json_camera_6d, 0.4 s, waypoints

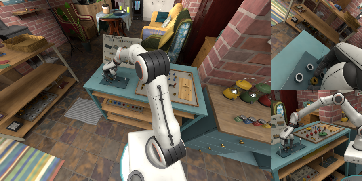R -235 -118 866, -2 61 79, -96 -22 15, 15, tips 22 40 177, 21 93 178, 9 60 98, -14 60 87, -30 55 79. Base. Head -6 51. Camera 645, 0 -62 -78
{"arm": {"position": [-0.235, -0.118, 0.866], "rotation": [-0.267, 0.760, -0.593, -0.964, -0.222, 0.149], "gripper": 0.015, "thumb": [0.022, 0.040, 0.177], "index": [0.021, 0.093, 0.178], "middle": [0.009, 0.060, 0.098], "ring": [-0.014, 0.060, 0.087], "little": [-0.030, 0.055, 0.079]}, "base": [0.000, 0.000, 0.000], "head": [-0.100, 0.896]}

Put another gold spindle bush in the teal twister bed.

{"arm": {"position": [-0.235, -0.123, 0.860], "rotation": [-0.267, 0.760, -0.593, -0.964, -0.222, 0.149], "gripper": 0.020, "thumb": [0.021, 0.035, 0.177], "index": [0.021, 0.098, 0.178], "middle": [0.009, 0.061, 0.104], "ring": [-0.014, 0.059, 0.091], "little": [-0.029, 0.054, 0.082]}, "base": [0.000, 0.000, 0.000], "head": [-0.101, 0.895]}
